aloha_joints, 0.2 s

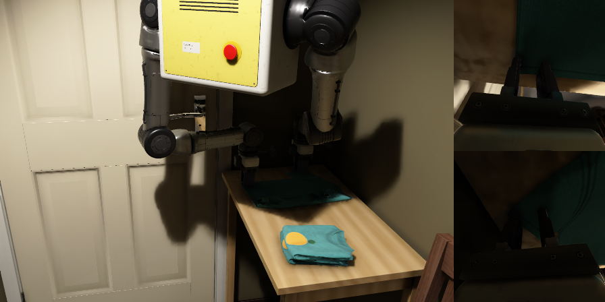R joints 31 -7 -35 49 12 -78 77, 521 -17 805, 0 0 -100, -71 -70 0, 28. L joints -6 8 -32 100 4 -90 -12, 303 96 805, 0 0 -100, -71 -70 0, 28. Torso joints 682. Base. Camera -854 -531 1438, 79 49 -37, 53 -85 2
[-0.099, 0.147, -0.565, 1.740, 0.074, -1.579, -0.211, 0.29, 0.535, -0.118, -0.613, 0.850, 0.214, -1.365, 1.337, 0.30, 0.682, 0.000, 0.000, 0.000]

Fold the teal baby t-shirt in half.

[-0.100, 0.147, -0.566, 1.739, 0.073, -1.577, -0.211, 0.29, 0.535, -0.118, -0.613, 0.846, 0.214, -1.362, 1.335, 0.30, 0.682, 0.000, 0.000, 0.000]
